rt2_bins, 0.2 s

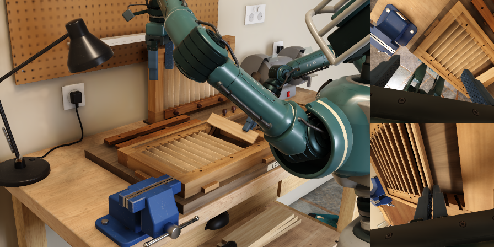R 398 -24 104, 7 64 -77, 1 -77 -64, 5. L 420 317 347, 0 0 -100, 50 -87 0, 110. Base. Camera -411 1038 621, 67 -65 -36, -69 -72 2

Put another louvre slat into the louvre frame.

0 127 132 124 128 128 128 255 128 128 128 128 128 128 0 128 128 128
